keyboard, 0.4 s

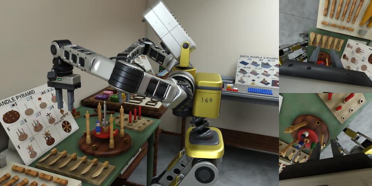R -71 433 1292, 2 100 -4, 87 1 49, 32. L -264 333 912, 0 100 0, -92 0 38, 36. Base. Camera 642, 1 29 96, 100 -2 0

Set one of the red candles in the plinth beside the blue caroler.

R> d18 f39 w77 k5 e7 l3 z3
